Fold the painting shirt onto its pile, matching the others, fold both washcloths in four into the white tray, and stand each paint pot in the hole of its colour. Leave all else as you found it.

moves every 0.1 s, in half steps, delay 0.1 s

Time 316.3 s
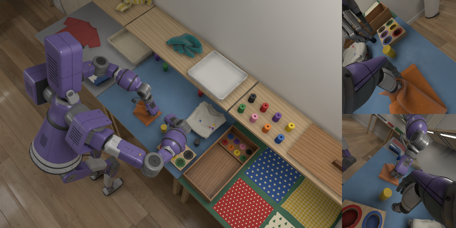C562 R501875427500600509447493584036t515522624i521572625m504573625r487573622e480807345 L469895460480595524431469566000t516457623i521443626m504446625r487450622e400819495

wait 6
L501506498
L505512496
L510512490497500498500t500493497i499507497m500501499r500497500
L514508488495500494500t499501500i499503499m500498500r500495500
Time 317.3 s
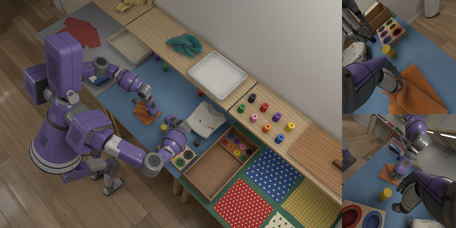C562 R501875427500600509447493584036t515522624i521572625m504573625r487573622e480807345 L469897460480595524431469566000t516457623i521443626m504446625r487450622e400820495

L514504488491500491500t499512501i500494499m500491500r500488500
L511500488491500489500t499508502i500499500m500495501r500493500
L512494487489500487500t499513501i500493500m500492501r500492500
L512488484488500486500t500509500i500492500m500492500r500492500e492502511
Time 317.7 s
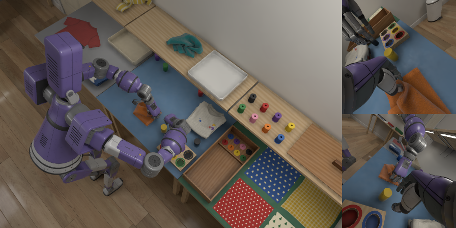C562 R501875427500600509447493584036t515522624i521572625m504573625r487573622e480807345 L473897456488598517429479567012t515467625i521440625m504439625r487440622e399822494

L511478481486500485500t500507500i500493500m500493500
L508466486486500485500
L501452496484500484500
L494444505484500484500t500502500i500498500m500498500r500498500
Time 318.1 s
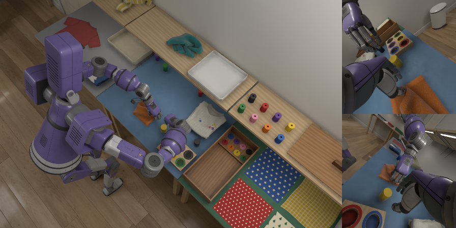C562 R501875427500600509447493584036t515522624i521572625m504573625r487573622e480807345 L475892453497600509428492569026t515474624i521433625m504433625r487433622e397822497

L485442514487500488500i500498500r500498500
L482446519491500491500
L485466514
L494488505498500499500
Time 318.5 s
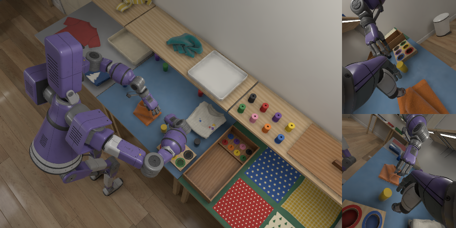C562 R501875427500600509447493584036t515522624i521572625m504573625r487573622e480807345 L472880456505600501428503569029t515475624i521431625m504431625r487431622e389820505

hold
hold
hold
hold
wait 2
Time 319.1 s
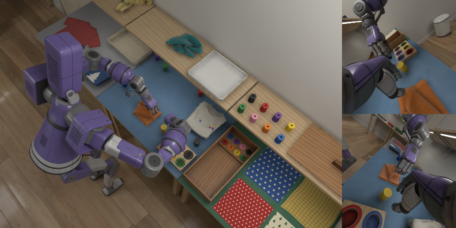C562 R501875427500600509447493584036t515522624i521572625m504573625r487573622e480807345 L472880456505600500428504569029t515475624i521431625m504431625r487431622e388819506

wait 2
R497500505498504499500t500503500i500497500m500498500r500498500 L488494516500498500500
R493500510498508499500t500504500i500498500m500499500r500496500 L473488535498494499500e465488529
R486500517497514500500t500509498i500495499m500498499 L456482555497488498500e443484543
R478502524497516500500t500501500i500499500m500499500r500498500 L446482565497486498500e429484545
R474502530496518499500t500505499i500497499m500498499 L442482574500486497500e419486545
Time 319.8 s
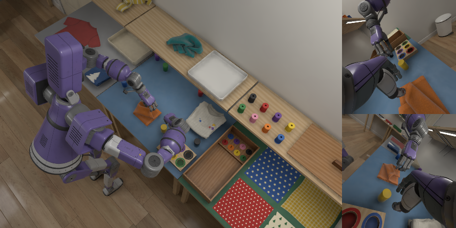C562 R500875429501600507451494587030t515526624i521570625m504571625r487570622e480807345 L467878462506600499425505566030t515475624i521431625m504431625r487431622e382817511

R470502535496520499500t500497501i500500501m500499501e506496509 L442482574498486496500e419486538
R464506543494526501500t500501500i500499500m500499500e506498512 L439486575497484498500
R460510550493530500500t500497501i500501501e508506520 L438486576497482498500
R451518558493534500500m500499500e510514531 L437492578498482499500
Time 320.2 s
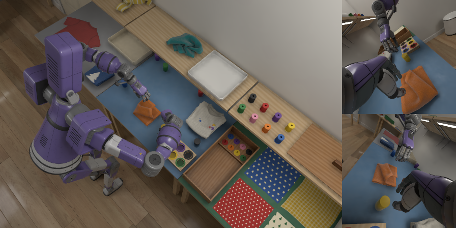C562 R494875436502600504465497593027t515527624i521568625m504570625r487569622e481806346 L455874477509600499418508557030t515475624i521431625m504431625r487431622e365814519

R448518563493534500500i500501500 L440492577498484499500
R443522570494536501500t500499500 L442494574498484499500
R442524571494536501500 L447496568498484499500
R441526573493536503500 L455496559498486499500
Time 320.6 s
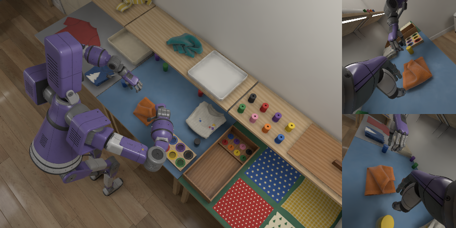C562 R484879448502600498487502599029t515525625i521569625m504569625r487569622e483811354 L443873493510599499412510547030t515475624i521431625m504431625r487431622e347811523

R440526577492536501500 L460496553500490500500
R443532573492536501500 L463498545500492500500
R451536566493536503500 L468498538500492500500
R463542545496530502500e484542560 L476500527500492500500
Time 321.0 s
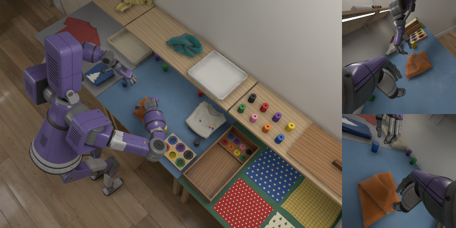C562 R470886465499600491515509598029t515525624i521569625m504569625r487569622e482824374 L433872505511599499408511539030t515475624i521431625m504431625r487431622e334809523

R478540524497522500500 L486500517500494500500
R493528507498512499500
hold
R500500500 L500500500
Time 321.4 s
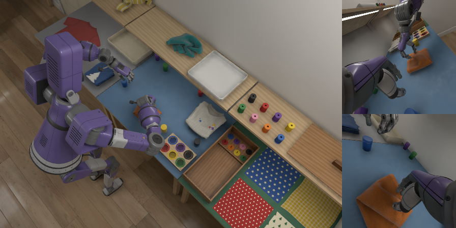C562 R466893470497599490528511595029t515525624i521569625m504569625r487569622e480829379 L431872508511599499407511535030t515475624i521431625m504431625r487431622e332809523

hold
R500500500
R500506500
R501512498
R500518500
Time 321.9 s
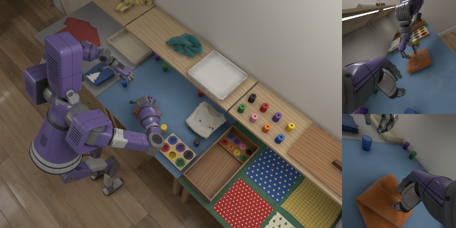C562 R466893470497599490529511595029t515525624i521569625m504569625r487569622e480829379 L431872508511599499407511536030t515475624i521431625m504431625r487431622e332809523

R500522500
R500522500
R500518500
hold
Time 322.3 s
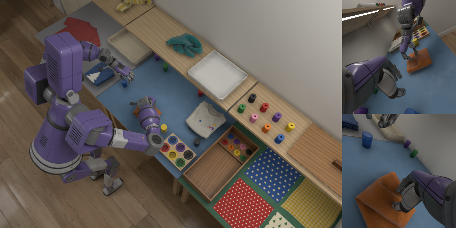C562 R466897470497599490528511595029t515525624i521569625m504569625r487569622e479831380 L431872508511599499407511536030t515475624i521431625m504431625r487431622e332809523

hold
hold
R500500497t500502500i500499500r500495500
Rt500507498i500496499m500498499r500494500
R498502496t500505500i500495500m500495500r500496500
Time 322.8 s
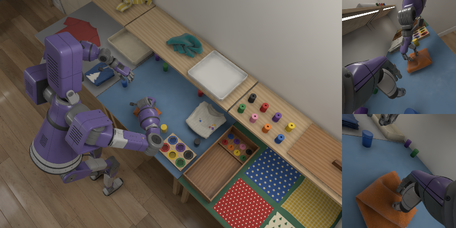C562 R466898470497599490528511595029t515525624i521569625m504569625r487568622e479831379 L431872508511599499407511536030t515475624i521431625m504431625r487431622e332809523

R498502496t500504500i500498500m500499500r500497500
R499502494t500498501m500499501r500498500
Rt500503500i500496500m500495500r500495500
R499502494t500504500m500495500r500495500
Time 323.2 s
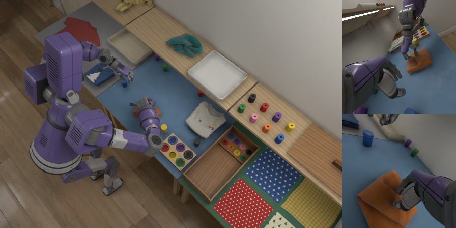C562 R466898469497599490528511595021t515530624i521565625m504566625r487563622e479831379 L431872508511599499407511536030t515475624i521431625m504431625r487431622e332809523

R497502493i500495500m500494500r500495500
Rt500504500i500495500m500495500r500495500
Rt500504500i500495500m500495500r500495500
Rt500504500i500495500m500494500r500494500
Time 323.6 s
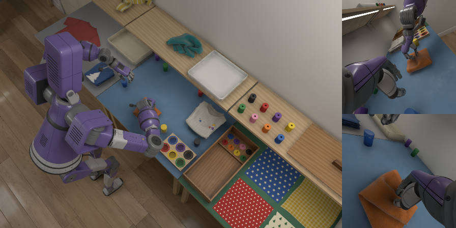C562 R466899468497599490528511595011t515534624i521560625m504560626r487557622e478831378 L431872508511599499407511536030t515475624i521431625m504431625r487431622e332809523

Rt500504500i500495500m500495500r500494500
Rt500505500i500494500m500495500r500494500
Rt500506500i500494500m500494500r500495500
Rt500507500i500493499m500494500
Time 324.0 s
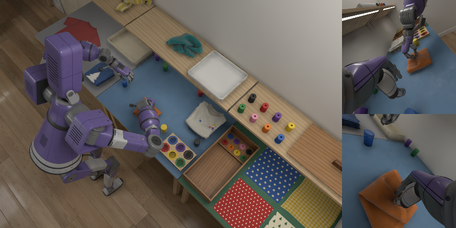C562 R466899468497599490528511595003t515536625i521555626m504554626r487550622e478831378 L431872508511599499407511536030t515475624i521431625m504431625r487431622e332809523

Rt500509499i500492498m500493499
Rt500511497m500496498
Rt501518494i499489496m501494496
Rt502524491i498486494m501492495
R500498500i498486495m501492496
R500488497500502500500
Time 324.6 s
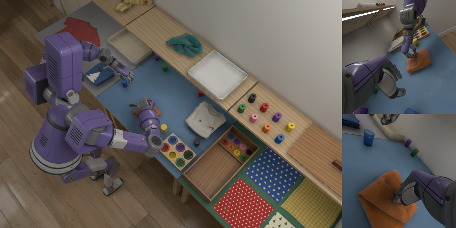C562 R466899468497599490528511595000t516538626i522553626m504551626r487547622e479831378 L431872508511599499407511536030t515475624i521431625m504431625r487431622e332809523

R499478492500506500500t501522492
R498468486503510500500
R496464478504514498500
R496464470507518497500
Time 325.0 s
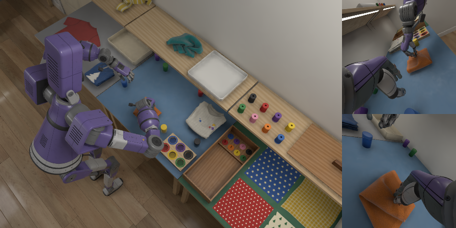C562 R465894466497600491533509594000t516538626i523552626m504551626r487547622e479830374 L431872508511599499407511536030t515475624i521431625m504431625r487431622e332809523

R497470463510520497500
R496482458511522495500
R495494452512524494500
R495504452516524492500
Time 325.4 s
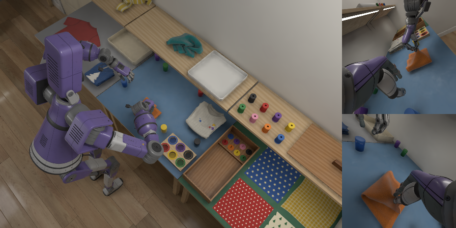C562 R465889459498600497545503589000t516538626i523552626m504551626r487547622e479829367 L431872508511599499407511536030t515475624i521431625m504431625r487431622e332809523

R494512454517524490500e482508450
R493522458515522489500
R494528467513518489500
R496530478511514491500
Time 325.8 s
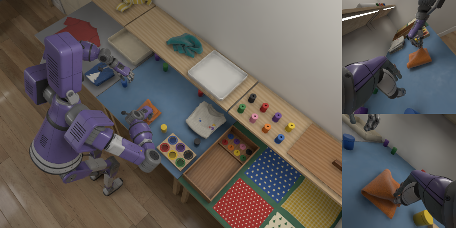C562 R464890450505600508559490580000t515538626i523552626m504551627r487547622e475831357 L431872508511599499407511536030t515475624i521431625m504431625r487431622e332809523

R498524486509510494500
R497514493
R500506497
hold
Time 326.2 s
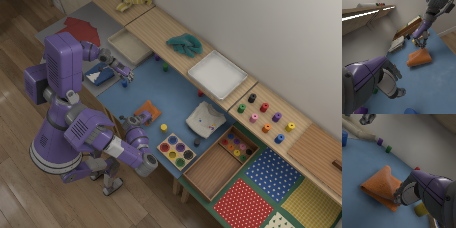C562 R463895447511599514564483575000t515538626i523552626m504551627r487547622e471835354 L431872508511599499407511536030t515475624i521431625m504431625r487431622e332809523

hold
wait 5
R498504499501500498500
R498510496502500497500
R496514495503500495500
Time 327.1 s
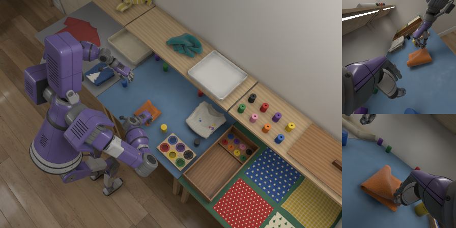C562 R463896447511598514564482575000t515538626i523552626m504551627r487547622e471835354 L431872508511599499407511536030t515475624i521431625m504431625r487431622e332809523

R498514496
R498508499503500500500
hold
hold
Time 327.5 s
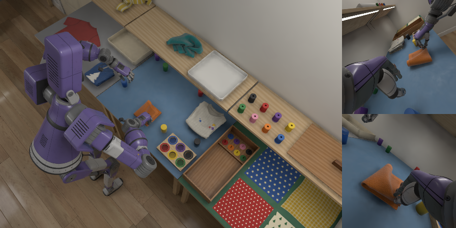C562 R463898446513598516564480574000t515538626i523552626m504551627r487547622e470836353 L431872508511599499407511536030t515475624i521431625m504431625r487431622e332809523

R498500499i497487495
Rt501514494i497493497m500498497r500505500
R498500496t500501498i499504499m500508499r500509500
R498500496t500491499i499512500m500509498r500517500
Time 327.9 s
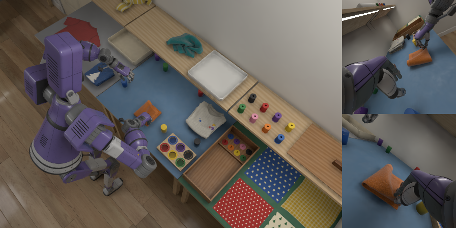C562 R463898446513598516564480574000t514538625i522553626m504552626r487549622e469836353 L431872508511599499407511536030t515475624i521431625m504431625r487431622e332809523

R498496496t501489499i499514500m500512499r500515501
R497490498t501489500i499512499m500510500r500510500
R497486498t500495500i500504499m500506501
R497486498t500499500
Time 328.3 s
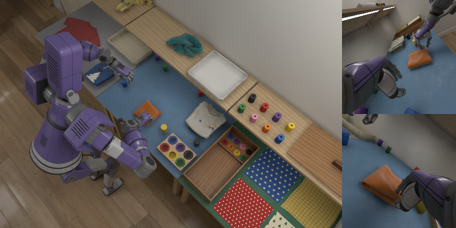C562 R462897446513598516564480574023t515528624i521567625m504565625r487565622e469836352 L431872508511599499407511536030t515475624i521431625m504431625r487431622e332809523

R500488497
R500488497i500499500
R498492499
hold
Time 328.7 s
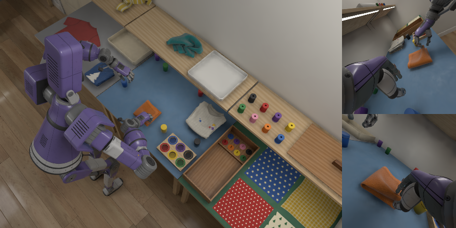C562 R462894445513598516564480574023t515528624i521566625m504566626r487566622e470835351 L431872508511599499407511536030t515475624i521431625m504431625r487431622e332809523

hold
R502490504497492500500t500497500i500503500m500503499r500504500
R504480508495484504500t500491500i500509500m500509499r500509500
R506468512491474506500t500490500i500510500m500510500r500510500
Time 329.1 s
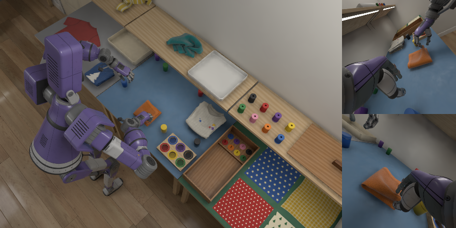C562 R462893445512598515561481577025t515527624i521567625m504567625r487567622e470834351 L431872508511599499407511536030t515475624i521431625m504431625r487431622e332809523

R507464515488468506500t500492500r500508500
R507468517489464505500
R507474517489464505500e529458511
R504480518490464503500e527460514
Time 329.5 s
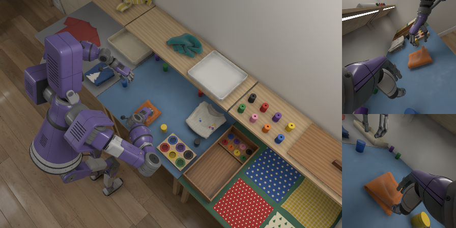C562 R463886449505599509540490591043t515518624i521576625m504576625r487577622e477824353 L431872508511599499407511536030t515475624i521431625m504431625r487431622e332809523

R504482518493462500500
R503486517494462501500
R503486517493462500500
R502488518493462500500
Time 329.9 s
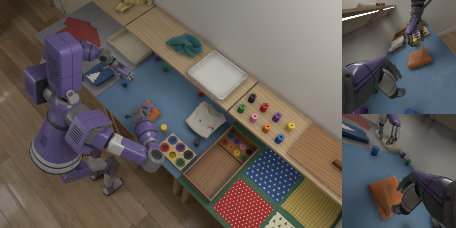C562 R463883452503600505518494598043t515517624i521576625m504576625r487577622e480819355 L431872508511599499407511536030t515475624i521431625m504431625r487431622e332809523

R500490520494462498500
R502494518494464498500
R502496518494464498500
R499498519493462500500
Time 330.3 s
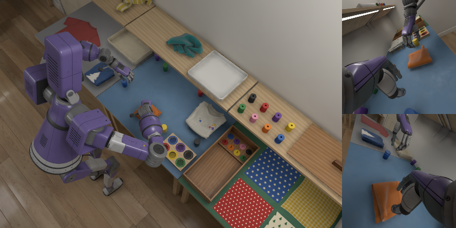C562 R464881455503600501492499600043t515517624i521576625m504576625r487577622e484815360 L431872508511599499407511536030t515475624i521431625m504431625r487431622e332809523

R498498520494460498500
R498500520494462498500
R498500520494462498500
R497500522494462498500e509490546
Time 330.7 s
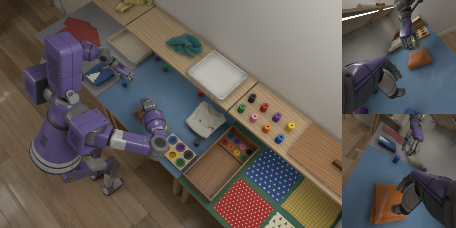C562 R463881459504600498465503594043t515517624i521576625m504576625r487577622e486812367 L431872508511599499407511536030t515475624i521431625m504431625r487431622e332809523

R494500523497464498500e507492545 Le502494501
R496500519497470498500
R497498515498476499500
R499500509497486500500
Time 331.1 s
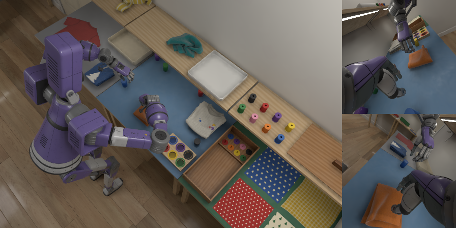C562 R463881463506600496444507583043t515517624i521576625m504576625r487577622e487811376 L431872508511599499407511536030t515475624i521431625m504431625r487431622e332808523

hold
hold
hold
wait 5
R503506495502498501500
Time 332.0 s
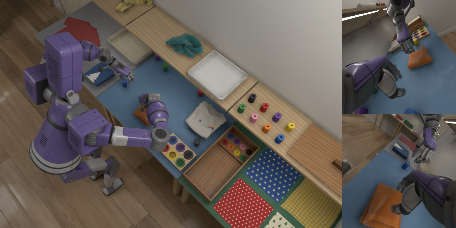C562 R463881464506600496441507580043t515517624i521576625m504576625r487577622e487811378 L431872508511599499407511536030t515475624i521431625m504431625r487431622e332808523

R507512490503496502500
R510520485505496506500
R512524484506496509500
R511528481506494509500
